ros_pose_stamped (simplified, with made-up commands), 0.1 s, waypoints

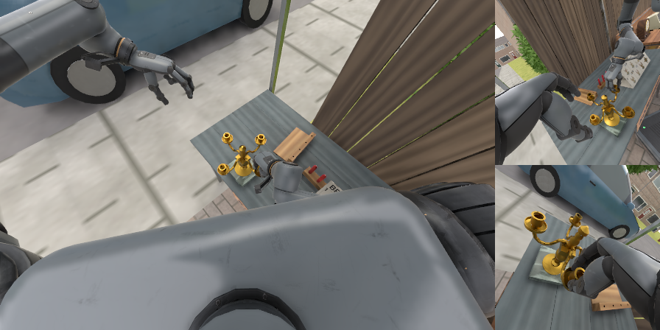R 351 -112 207, 3 3 -100, 98 20 3, 19, tips 17 28 123, 25 63 124, 6 66 125, -13 42 57. L 553 128 447, -26 -19 -95, 0 98 -20, 67, tips 17 -5 124, 27 -88 125, 6 -88 125, -13 -41 67. Base. Head -11 66. Camera 109 -12 834, 40 -8 -91, -19 -98 0
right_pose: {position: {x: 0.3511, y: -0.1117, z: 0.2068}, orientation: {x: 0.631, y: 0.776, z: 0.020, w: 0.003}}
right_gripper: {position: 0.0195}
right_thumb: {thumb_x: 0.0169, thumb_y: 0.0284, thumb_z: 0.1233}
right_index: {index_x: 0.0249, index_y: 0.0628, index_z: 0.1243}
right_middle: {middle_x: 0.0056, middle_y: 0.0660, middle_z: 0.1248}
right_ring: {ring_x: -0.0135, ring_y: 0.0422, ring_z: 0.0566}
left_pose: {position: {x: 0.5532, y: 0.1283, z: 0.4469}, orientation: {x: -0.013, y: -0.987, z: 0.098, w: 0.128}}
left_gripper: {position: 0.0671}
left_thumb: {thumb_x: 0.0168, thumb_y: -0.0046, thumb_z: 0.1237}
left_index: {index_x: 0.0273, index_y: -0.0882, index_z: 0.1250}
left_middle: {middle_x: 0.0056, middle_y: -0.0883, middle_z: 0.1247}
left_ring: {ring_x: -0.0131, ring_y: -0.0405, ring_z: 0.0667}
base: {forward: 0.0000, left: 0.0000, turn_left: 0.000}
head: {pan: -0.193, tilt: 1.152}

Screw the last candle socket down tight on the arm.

right_pose: {position: {x: 0.3511, y: -0.1127, z: 0.2067}, orientation: {x: 0.802, y: 0.597, z: 0.020, w: 0.002}}
right_gripper: {position: 0.0045}
right_thumb: {thumb_x: 0.0174, thumb_y: 0.0372, thumb_z: 0.1214}
right_index: {index_x: 0.0249, index_y: 0.0572, index_z: 0.1235}
right_middle: {middle_x: 0.0056, middle_y: 0.0598, middle_z: 0.1226}
right_ring: {ring_x: -0.0133, ring_y: 0.0413, ring_z: 0.0575}
left_pose: {position: {x: 0.5536, y: 0.1287, z: 0.4463}, orientation: {x: -0.015, y: -0.987, z: 0.093, w: 0.129}}
left_gripper: {position: 0.0674}
left_thumb: {thumb_x: 0.0171, thumb_y: -0.0046, thumb_z: 0.1238}
left_index: {index_x: 0.0270, index_y: -0.0884, index_z: 0.1250}
left_middle: {middle_x: 0.0056, middle_y: -0.0881, middle_z: 0.1247}
left_ring: {ring_x: -0.0133, ring_y: -0.0406, ring_z: 0.0658}
base: {forward: -0.0001, left: 0.0000, turn_left: 0.000}
